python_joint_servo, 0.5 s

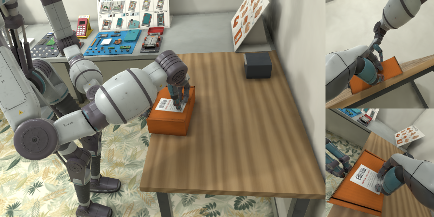R joints 36 30 -34 102 63 -77 -42, 587 -80 846, 0 -2 -100, 20 98 -2, 24, tips 22 36 153, 30 80 154, 6 81 155. L joints -1 21 -51 104 -106 -42 116, 443 -74 792, 82 -27 -51, -52 5 -85, 15, tips 22 -40 153, 30 -75 155, 6 -75 154. Torso joints 551. Base. Camera 718 -963 1531, -18 76 -62, 98 13 -11
right.servo_j([0.621, 0.526, -0.600, 1.773, 1.093, -1.342, -0.729])
right.gripper.move(0.024)
right.move_thumb(0.022, 0.036, 0.153)
right.move_index(0.030, 0.080, 0.154)
right.move_middle(0.006, 0.081, 0.155)
left.servo_j([-0.013, 0.361, -0.889, 1.819, -1.853, -0.729, 2.030])
left.gripper.move(0.015)
left.move_thumb(0.022, -0.040, 0.153)
left.move_index(0.030, -0.075, 0.155)
left.move_middle(0.006, -0.075, 0.154)
torso.move(0.551)
base.move(0.000, 0.000, 0.000)

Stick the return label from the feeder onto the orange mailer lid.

right.servo_j([0.604, 0.526, -0.604, 1.761, 1.087, -1.321, -0.745])
right.gripper.move(0.025)
right.move_thumb(0.022, 0.035, 0.153)
right.move_index(0.030, 0.081, 0.155)
left.servo_j([-0.011, 0.359, -0.887, 1.817, -1.848, -0.724, 2.028])
left.move_index(0.030, -0.074, 0.155)
left.move_middle(0.006, -0.076, 0.154)
